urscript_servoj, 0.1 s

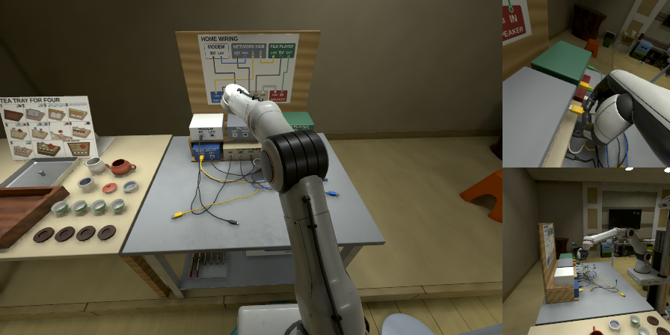R joints -16 37 65 -70 93 96, 784 48 130, 31 -2 -95, -4 -100 0, 0, tips 22 54 154, 27 74 156, 9 62 97, -14 57 87, -30 57 78. Torso joints 378. Base. Head -2 42. Camera 25 154 651, 74 -3 -67, -3 -100 0
servoj([-0.2864, 0.6537, 1.1414, -1.2154, 1.6256, 1.6791])
rq_move(255)
set_thumb([0.022, 0.054, 0.154])
set_index([0.027, 0.074, 0.156])
set_middle([0.009, 0.062, 0.097])
set_ring([-0.014, 0.057, 0.087])
set_little([-0.030, 0.057, 0.078])
set_torso([0.378])
set_base([0.000, 0.000, 0.0000])
set_head([-0.0344, 0.7320])

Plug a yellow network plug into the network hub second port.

servoj([-0.2847, 0.6739, 1.1095, -1.2184, 1.6345, 1.6660])
set_thumb([0.025, 0.062, 0.151])
set_index([0.028, 0.067, 0.153])
set_middle([0.009, 0.062, 0.093])
set_ring([-0.014, 0.058, 0.083])
set_little([-0.030, 0.058, 0.075])
set_base([0.000, 0.000, 0.0002])
